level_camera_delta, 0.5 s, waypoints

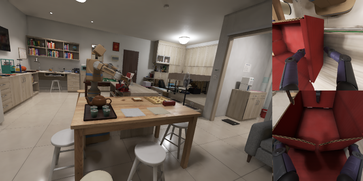R -175 364 1834, -30 57 76, 93 1 36, 126, tips 0 -88 136, 0 86 137. L -260 350 2043, 18 88 -45, -32 48 81, 38, tips 0 26 146, 0 -29 147. Base. Camera 386, 2 19 98, 100 -9 0

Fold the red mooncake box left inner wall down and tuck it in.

R500503499500500500500t500515507i500477509 L502470500496500499497t500502500i500505499 B500500500
